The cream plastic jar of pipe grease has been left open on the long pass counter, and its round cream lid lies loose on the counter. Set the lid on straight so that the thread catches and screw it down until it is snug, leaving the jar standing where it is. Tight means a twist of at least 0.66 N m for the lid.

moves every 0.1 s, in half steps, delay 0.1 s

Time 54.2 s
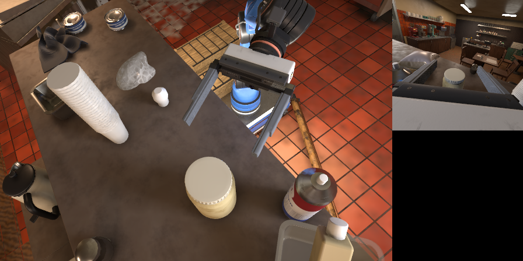C560 R494596300449517416414500552128

R507490517
hold
hold
hold
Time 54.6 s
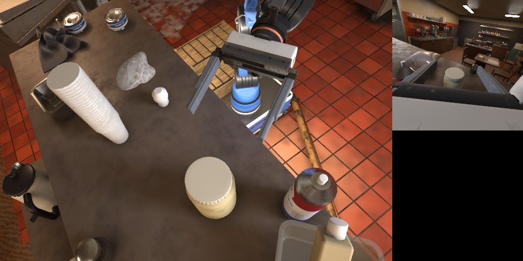C560 R496595304451517414413500549128

hold
hold
R501496504
hold
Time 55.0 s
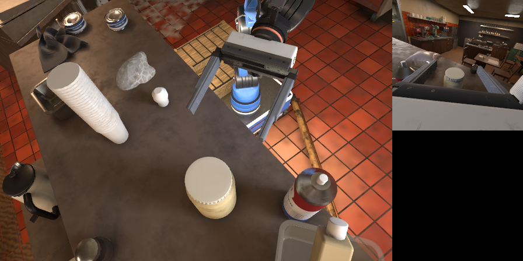C560 R496594304451517414413500549128

hold
R501494504
hold
hold
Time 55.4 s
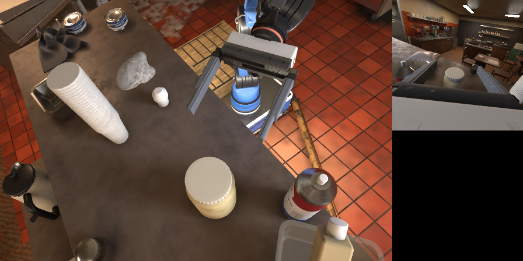C560 R496595304451517414413500549128

done
